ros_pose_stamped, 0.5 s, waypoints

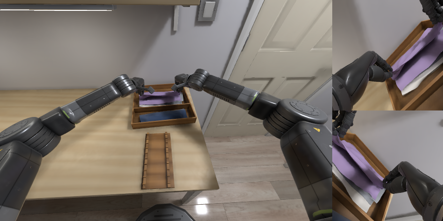R 734 -110 86, 32 3 -95, 88 35 31, 0, tips 15 38 125, 21 49 125, 3 48 126, -12 46 122, -28 49 109. L 717 107 82, 32 3 -95, -93 20 -31, 0, tips 15 -38 126, 23 -51 126, 4 -51 126, -12 -47 122, -28 -49 109. Base. Head -3 36. Camera 169 -5 497, 69 -4 -72, -5 -100 1
right_pose: {position: {x: 0.7340, y: -0.1097, z: 0.0856}, orientation: {x: 0.561, y: 0.812, z: 0.104, w: 0.127}}
right_gripper: {position: 0.0000}
right_thumb: {thumb_x: 0.0147, thumb_y: 0.0379, thumb_z: 0.1247}
right_index: {index_x: 0.0213, index_y: 0.0491, index_z: 0.1253}
right_middle: {middle_x: 0.0035, middle_y: 0.0480, middle_z: 0.1256}
right_ring: {ring_x: -0.0124, ring_y: 0.0464, ring_z: 0.1218}
right_little: {little_x: -0.0280, little_y: 0.0494, little_z: 0.1092}
left_pose: {position: {x: 0.7168, y: 0.1072, z: 0.0816}, orientation: {x: -0.627, y: 0.761, z: -0.093, w: 0.137}}
left_gripper: {position: 0.0000}
left_thumb: {thumb_x: 0.0147, thumb_y: -0.0378, thumb_z: 0.1256}
left_index: {index_x: 0.0227, index_y: -0.0509, index_z: 0.1259}
left_middle: {middle_x: 0.0043, middle_y: -0.0505, middle_z: 0.1260}
left_ring: {ring_x: -0.0123, ring_y: -0.0469, ring_z: 0.1220}
left_little: {little_x: -0.0281, little_y: -0.0487, little_z: 0.1094}
base: {forward: 0.0000, left: 0.0000, turn_left: 0.000}
head: {pan: -0.053, tilt: 0.629}

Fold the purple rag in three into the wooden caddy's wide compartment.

right_pose: {position: {x: 0.7136, y: -0.1119, z: 0.0686}, orientation: {x: 0.563, y: 0.815, z: 0.086, w: 0.106}}
right_thumb: {thumb_x: 0.0156, thumb_y: 0.0489, thumb_z: 0.1213}
right_index: {index_x: 0.0203, index_y: 0.0425, index_z: 0.1230}
right_middle: {middle_x: 0.0043, middle_y: 0.0452, middle_z: 0.1243}
right_ring: {ring_x: -0.0124, ring_y: 0.0472, ring_z: 0.1218}
right_little: {little_x: -0.0277, little_y: 0.0496, little_z: 0.1092}
left_pose: {position: {x: 0.6973, y: 0.1058, z: 0.0653}, orientation: {x: -0.629, y: 0.765, z: -0.076, w: 0.113}}
left_thumb: {thumb_x: 0.0156, thumb_y: -0.0521, thumb_z: 0.1211}
left_index: {index_x: 0.0207, index_y: -0.0415, index_z: 0.1229}
left_middle: {middle_x: 0.0039, middle_y: -0.0477, middle_z: 0.1253}
left_ring: {ring_x: -0.0125, ring_y: -0.0477, ring_z: 0.1219}
left_little: {little_x: -0.0280, little_y: -0.0495, little_z: 0.1094}
base: {forward: 0.0000, left: -0.0003, turn_left: 0.000}
head: {pan: -0.053, tilt: 0.631}
